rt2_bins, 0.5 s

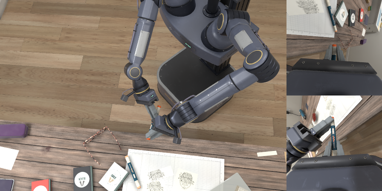R 553 267 136, 11 72 -69, 21 -69 -69, 15. L 619 320 116, 66 -27 -70, 51 -52 68, 15. Camera 798 672 1342, -20 -39 -90, -79 61 -8

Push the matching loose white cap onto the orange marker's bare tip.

0 128 128 128 128 128 128 255 142 135 124 128 128 128 255
